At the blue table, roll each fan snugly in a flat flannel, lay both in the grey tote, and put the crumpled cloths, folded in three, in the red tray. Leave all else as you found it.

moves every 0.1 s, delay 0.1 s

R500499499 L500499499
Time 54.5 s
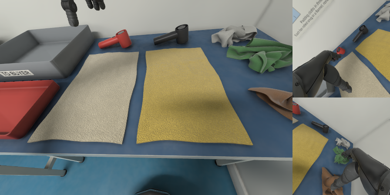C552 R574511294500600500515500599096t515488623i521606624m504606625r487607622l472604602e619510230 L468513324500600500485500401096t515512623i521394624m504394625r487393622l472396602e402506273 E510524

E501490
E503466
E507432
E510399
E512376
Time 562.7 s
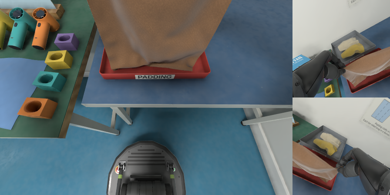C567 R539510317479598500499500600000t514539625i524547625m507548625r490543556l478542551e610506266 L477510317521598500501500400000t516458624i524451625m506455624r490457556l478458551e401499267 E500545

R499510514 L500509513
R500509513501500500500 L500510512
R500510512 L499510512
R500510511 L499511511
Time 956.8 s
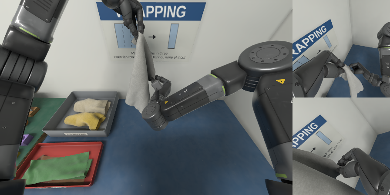C544 R511571357457509590590500544000t515536625i524548625m507550627r490543556l478542551e574532310 L494524350527592473430500429000t514456625i525452625m506449626r490457556l478458551e421533308 E500542

hold
hold
hold
hold
hold
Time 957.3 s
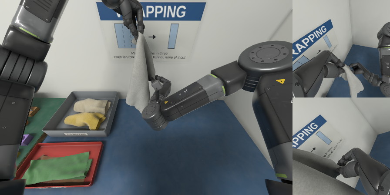C544 R511571357457509590590500544000t515536625i524548625m507550627r490543556l478542551e574532310 L494524350527592473430500429000t514456625i525452625m506449626r490457556l478458551e421533308 E500542

hold
hold
hold
hold
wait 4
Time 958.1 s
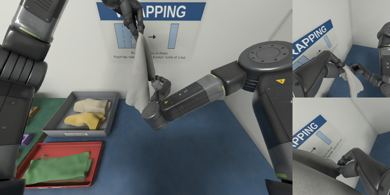C544 R511571357457509590590500544000t515536625i524548625m507550627r490543556l478542551e574532310 L494524350527592473430500429000t514456625i525452625m506449626r490457556l478458551e421533308 E500542

hold
hold
hold
hold
hold
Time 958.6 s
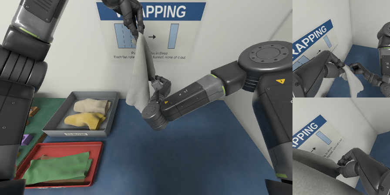C544 R511571357457509590590500544000t515536625i524548625m507550627r490543556l478542551e574532310 L494524350527592473430500429000t514456625i525452625m506449626r490457556l478458551e421533308 E500542

hold
hold
hold
hold
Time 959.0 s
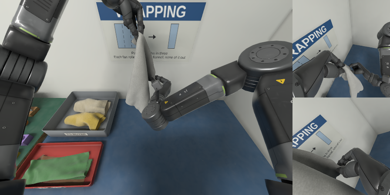C544 R511571357457509590590500544000t515536625i524548625m507550627r490543556l478542551e574532310 L494524350527592473430500429000t514456625i525452625m506449626r490457556l478458551e421533308 E500542

Ri494483491
hold
hold
Rt505543477
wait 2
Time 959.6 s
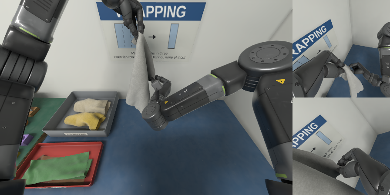C544 R511571357457509590590500544000t515536625i524549625m507550627r490543556l478542551e574532310 L494524350527592473430500429000t514456625i525452625m506449626r490457556l478458551e421533308 E500542

hold
hold
hold
hold
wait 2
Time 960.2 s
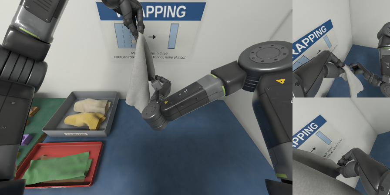C544 R511571357457509590590500544000t515536625i524549625m507550627r490543556l478542551e574532310 L494524350527592473430500429000t514456625i525452625m506449626r490457556l478458551e421533308 E500542

hold
hold
hold
hold
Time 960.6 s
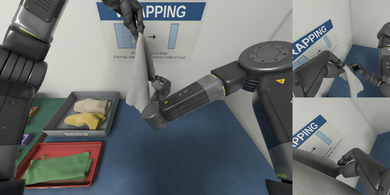C544 R511571357457509590590500544000t515536625i524549625m507550627r490543556l478542551e574532310 L494524350527592473430500429000t514456625i525452625m506449626r490457556l478458551e421533308 E500542

hold
hold
hold
hold
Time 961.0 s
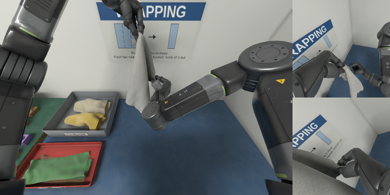C544 R511571357457509590590500544000t515536625i524549625m507550627r490543556l478542551e574532310 L494524350527592473430500429000t514456625i525452625m506449626r490457556l478458551e421533308 E500542

hold
hold
hold
hold
hold
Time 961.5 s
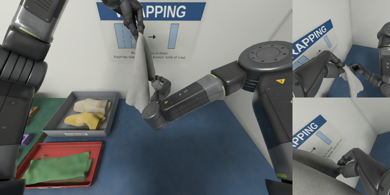C544 R511571357457509590590500544000t515536625i524549625m507550627r490543556l478542551e574532310 L494524350527592473430500429000t514456625i525452625m506449626r490457556l478458551e421533308 E500542

hold
hold
hold
hold
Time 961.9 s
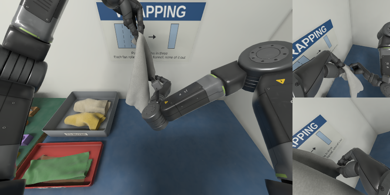C544 R511571357457509590590500544000t515536625i524549625m507550627r490543556l478542551e574532310 L494524350527592473430500429000t514456625i525452625m506449626r490457556l478458551e421533308 E500542

hold
hold
hold
hold
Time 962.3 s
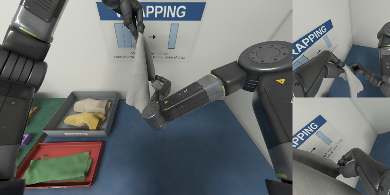C544 R511571357457509590590500544000t515536625i524549625m507550627r490543556l478542551e574532310 L494524350527592473430500429000t514456625i525452625m506449626r490457556l478458551e421533308 E500542

hold
hold
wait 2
R503498499500497500500 L500500498501499500500
R507498499500494500500 L499500498501497500500
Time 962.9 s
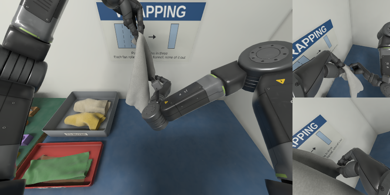C544 R511571357457509590590500544000t515536625i524549625m507550627r490543556l478542551e574532310 L494524350527592473430500429000t514456625i525452625m506449626r490457556l478458551e421533308 E500542

R512496499500490500500 L498501498500495500500
R514496499500487500500 L497502498500493500500
R515495499499485500500 L497503498500492500500i492518491
R515495499499485499500 L497503499500492500500
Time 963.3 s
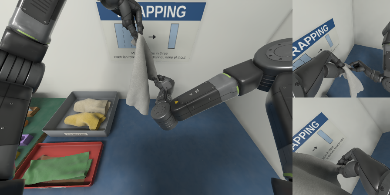C544 R514570356447509584584500554000t515536625i524549625m507550627r490543556l478542551e582529307 L494525350529593476434500425000t514456625i525452625m506449626r490457556l478458551e419534308 E500542

R514495498499485499500 L497503499500493501500
R514495498500485500500 L497503498500493501500
R514496498500484500500 L498503498501492501500
R514496499500484500500 L498503498501492500500
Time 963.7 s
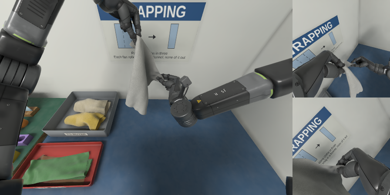C544 R519568356431510572572500569000t516536625i524548625m507550627r490543556l478542551e597526299 L492527350530593479442500418000t514456625i525452625m506450626r490457556l478458551e416534307 E500542

R513495498500484500500 L498503497501492501500
R513495498500485500500 L498504497500492501500
R513496498500485500500 L499504497501492502500
R512496498500485500500e531514472 L499504497501492502500
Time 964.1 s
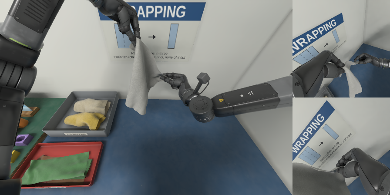C544 R523567355418510556556500583000t516536625i524548625m507550627r490543556l478542551e611527288 L492529350531593483451500413000t514456625i525452625m506450625r490457556l478458551e413535306 E500542

R511496498500485500500e531520472 L499503497501492502500
R510495497500484500500 L498504497501492502500
R510496498500484500500 L498504497501493503500
R508495498500485500500 L498504497501493503500e495495496
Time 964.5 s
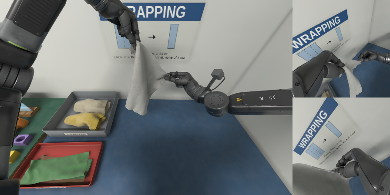C544 R527566354408510538539500592000t516536626i524548625m507550627r490543556l478542551e622533278 L491531349530594487461500408000t514456625i525452625m506450625r490457556l478458551e411534305 E500542

R506495498501485499500 L498504497501493502500
R504495498501485499500 L498504497501493502500
R504496498500487499500 L498503497501495502500
R503497499500490498500 L498502498501496501500
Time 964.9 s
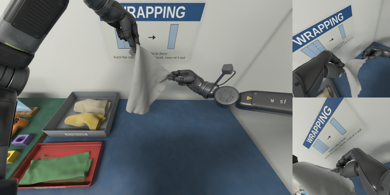C544 R529565353402510519519499598000t516536626i524548625m507550627r490543556l478542551e628541272 L491533349528595491469500405000t514456625i525452625m506450625r490457556l478458551e410533304 E500542

R501496499500492498500 L498502499500497501500
R501496499500492498500 L498502498500497501500
R501496499500492498500 L498502498500496501500
R504496500500492497500 L498502498501496501500
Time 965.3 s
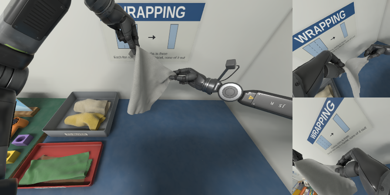C544 R530564353401513507507500600000t516536626i524548625m507550627r490543556l478542551e630553270 L491534349527596493474500403000t515456625i525452625m506450625r490457556l478458551e410533304 E500542

R503494499501490497500 L498503498501496502500
R501493498501488497500 L498504498500496502500
R500493498500487497500 L498504498500495502500
R500493499500489497500 L498503498500495502500
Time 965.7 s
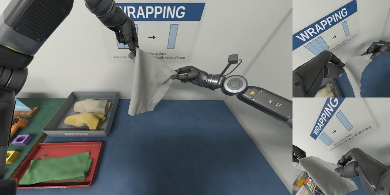C544 R532563352402517494494500600000t516536625i524548625m507550627r490543556l478542551e629566270 L490536348525597495479500402000t515456625i525452625m506451625r490457556l478458551e410532304 E500542

R499494499500491497500 L498502498
L499501498500498501500
hold
hold
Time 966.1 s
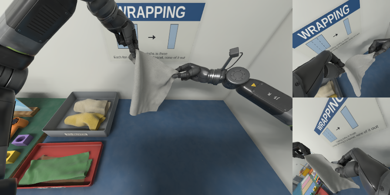C544 R532562352404520482482500598000t516536625i524548625m507549627r490543556l478542551e627568273 L490537348524597496483500401000t515456625i525452625m506451625r490457556l478458551e410532304 E500542

hold
L498499499
hold
R498499499
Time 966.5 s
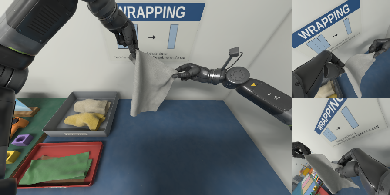C544 R532562352404520482482500598000t516536625i524548625m507549627r490543556l478542551e627568273 L490537348523597496484500401000t515456625i525452625m506451625r490457556l478458551e410532304 E500542

L498499499
hold
hold
hold
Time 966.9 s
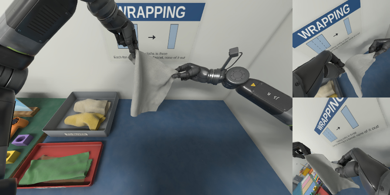C544 R532562352404520482482500598000t516536625i524548625m507549627r490543556l478542551e627568273 L490537348523597496484500401000t515456625i525452625m506451625r490457556l478458551e410532304 E500542

hold
hold
hold
R499497498501500497500 L498500499
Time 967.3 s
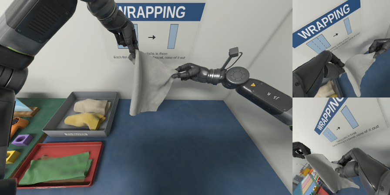C544 R532562352404520482482500598000t516536625i524548625m507549627r490543556l478542551e627568273 L490537348523597496484500401000t515456625i525452625m506451625r490457556l478458551e410532304 E500542

R500495498502500494500 L498501499501499500500
R501491497502500489500 L497503498501498501500
R501490496502500486500 L496504498500497501500
R501489495503501485500 L496504498500497501500
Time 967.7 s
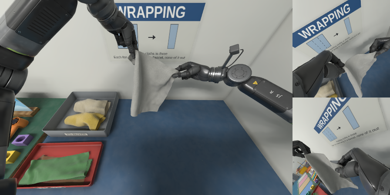C544 R532561351405527483482500598000t516536625i524548625m507549627r490543556l478542551e627565273 L489538348523597497485501401000t515456625i525452625m506451625r490457556l478458551e410532304 E500542

R500490496503501485500 L496504498500497501500
R500489496503501485500 L496504498500497501500
R500489496502501484500 L496505498500497501500
R500490496502501484500 L496505498500497501500
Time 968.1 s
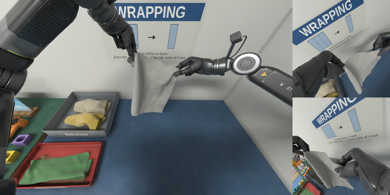C544 R533558350412546485483500599000t516536625i524548625m507549627r490543556l478542551e628558275 L488540348522598498489500401000t515456625i525452625m506451625r490457556l478458551e409533303 E500542

R499490496503501484500 L497504497
R499490496503501485500 L496503497500497500500
R499490496503502485500 L496504498500497500500
R499490496502502485500 L496504498500497500500
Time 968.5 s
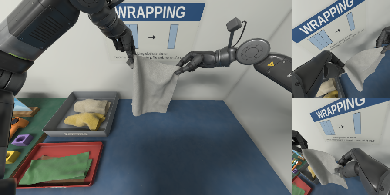C544 R534555349424563488485500599000t516536625i524548625m507549627r490543556l478542551e626552277 L487542348521598498492500400000t515456625i525452625m506451625r490457556l478458551e408533303 E500542

R498490496502502485500 L497504498500498500500
R498491496502502485500 L497503498500498500500
R497491496502503484500 L497503498500498500500
R498491496501503484500 L497503497500497500500
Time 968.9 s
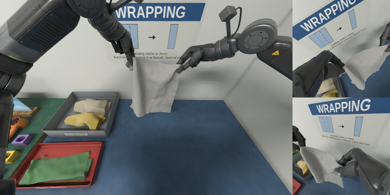C544 R535552349437578492487500599000t516536625i524548625m507549627r490543556l478542551e624546280 L486544347521598499495500400000t515456625i525452625m506451625r490457556l478458551e407534303 E500542

R497491496501503485500e490478508 L497503497
R498492496501504485500e488479509 L497503498500498500500
R498491496501504485500e487479509 L497503498501498500500
R497492496501504485500 L497503498500498500500
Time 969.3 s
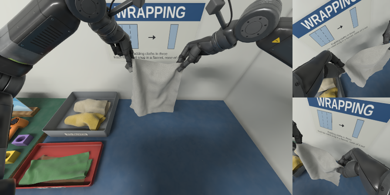C544 R535550348454589496492500600000t515536625i524548625m507549627r490543556l478542551e620538283 L485546347521598499498500400000t515456625i525452625m506451625r490457556l478458551e407535303 E500542

R497491497501504485500 L497502498500498500500
R497494497501504487500 L498502498500498500500
R498494498501503491500
R499497498501502495500 L499500498
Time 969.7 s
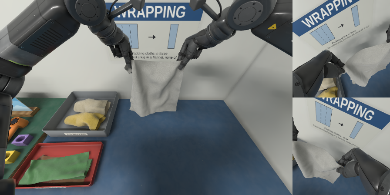C544 R535547347472596499497500600000t515536625i524548625m507550627r490543556l478542551e614530287 L485547347521598500500500400000t515456625i525452625m506451625r490457556l478458551e406535302 E500542

hold
hold
hold
hold
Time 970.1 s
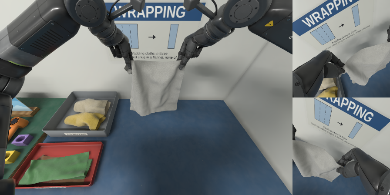C544 R535547347476597501499499600000t515536625i524548625m507550627r490543556l478542551e613529288 L484547346521598500501500400000t515456625i525452625m506451625r490457556l478458551e406535302 E500542

hold
hold
L501499498
hold
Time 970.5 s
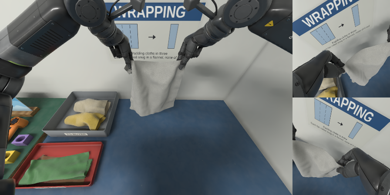C544 R535547347476597501499499600000t515536625i524548625m507550627r490543556l478542551e613529288 L484547346521598500501500400000t515456625i525452625m506451625r490457556l478458551e406535302 E500542

hold
hold
hold
hold
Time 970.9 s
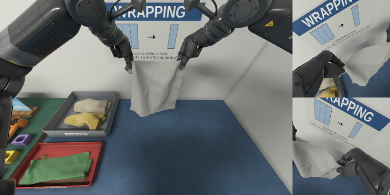C544 R535547347476597501499499600000t515536625i524548625m507550627r490543556l478542551e613529288 L485547346521598500501500400000t515456625i525452625m506451625r490457556l478458551e406535302 E500542

hold
hold
hold
hold
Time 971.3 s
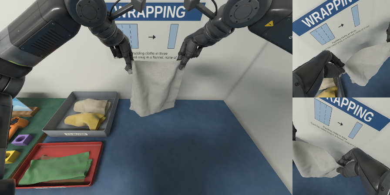C544 R535547347476597501499499600000t515536625i524548625m507550627r490543556l478542551e613529288 L485547346521598500501500400000t515456625i525452625m506451625r490457556l478458551e406535302 E500542

hold
hold
hold
hold
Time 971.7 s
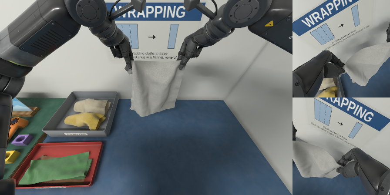C544 R535547347476597501499499600000t515536625i524548625m507550627r490543556l478542551e613529288 L485547346521598500501500400000t515456625i525452625m506451625r490457556l478458551e406535302 E500542

hold
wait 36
R498501497 L498500497
R498503495499499499500 L496502495
R497506492 L494505492
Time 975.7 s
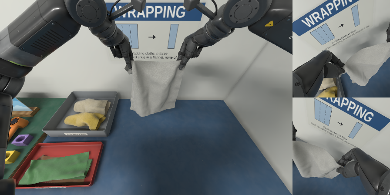C544 R535547347476597501499499600000t515536625i524548625m507550627r490543556l478542551e613529288 L485547346521598500501500400000t515456625i525452625m506451625r490457556l478458551e406535302 E500542

R497507490 L493508490
R497508489500500499500 L492509489
R497508489 L491509489
R497509490 L492508489
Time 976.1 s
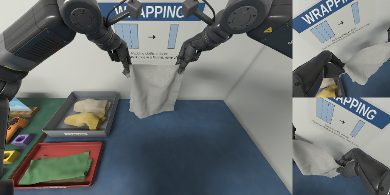C544 R534550343477597500498500600000t515536625i524548625m507549627r490543556l478542551e614530287 L482550343521598501501500400000t515456625i525452625m506451625r490457556l478458551e403537301 E500542

R497509490500500499500 L492509489499499500500
R497509489 L492509489
R497508489500500499500 L492509490
R496508489500500499500 L492508490
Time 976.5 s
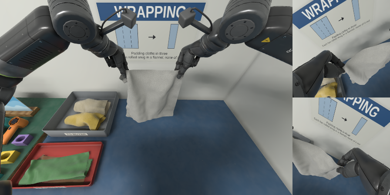C544 R533554340478598500498500600000t515536625i524548625m507549627r490543556l478542551e614531287 L479554339521598500501500400000t515456625i525452625m506451625r490457556l478458551e399540299 E500542

R496508490 L492508490
R497507491499500499500 L493507491
R498505493 L495505493e492501494
L497502495
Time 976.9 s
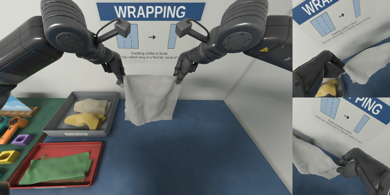C544 R532557336479598499499500600000t515536625i524548625m507550627r490543556l478542551e615531287 L477557336521598500501500400000t515456625i525452625m506451625r490457556l478458551e395542297 E500542

hold
hold
hold
hold
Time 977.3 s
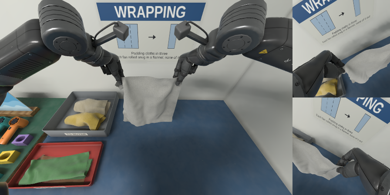C544 R532558336479598499499501600000t515536625i524548625m507549627r490543556l478542551e615531287 L476558335521598500501500400000t515456625i525452625m506451625r490457556l478458551e394542296 E500542

hold
L500499499
hold
hold
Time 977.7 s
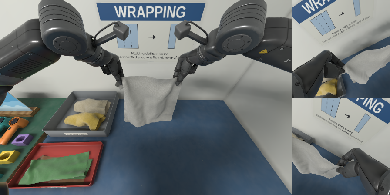C544 R532558336479598499498501600000t515536625i524548625m507549627r490543556l478542551e615531287 L476558335521598500501500400000t515456625i525452625m506451625r490457556l478458551e394541296 E500542

hold
hold
hold
hold
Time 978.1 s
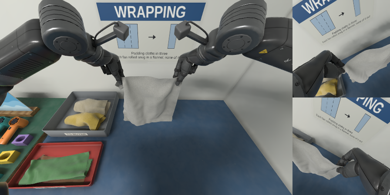C544 R532558336479598499498501600000t515536625i524548625m507549627r490543556l478542551e615531287 L476558335521598500501500400000t515456625i525452625m506451625r490457556l478458551e394542296 E500542

hold
hold
hold
hold
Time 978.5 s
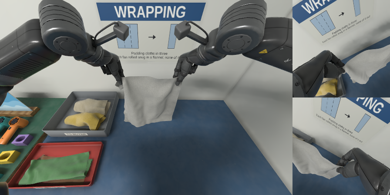C544 R532558336479598499498501600000t515536625i524548625m507549627r490543556l478542551e615531287 L476558335521598500501500400000t515456625i525452625m506451625r490457556l478458551e394542296 E500542

hold
hold
hold
hold
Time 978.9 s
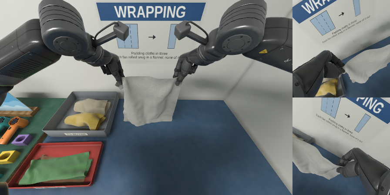C544 R532558336479598499498501600000t515536625i524548625m507549627r490543556l478542551e615531287 L476558335521598500501500400000t515456625i525452625m506451625r490457556l478458551e394542296 E500542

hold
hold
hold
hold
hold
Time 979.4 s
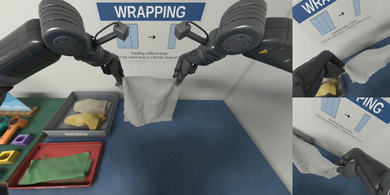C544 R532558336479598499498501600000t515536625i524548625m507549627r490543556l478542551e615531287 L476558335521598500501500400000t515456625i525452625m506451625r490457556l478458551e394542296 E500542

hold
hold
hold
hold
hold
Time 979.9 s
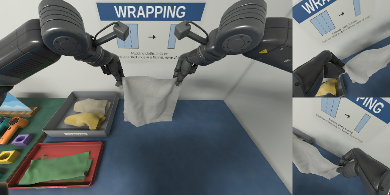C544 R532558336479598499498501600000t515536625i524548625m507549627r490543556l478542551e615531287 L476558335521598500501500400000t515456625i525452625m506451625r490457556l478458551e394542296 E500542

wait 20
B499502500
B497507500
R499499498 B493514500
B488522500
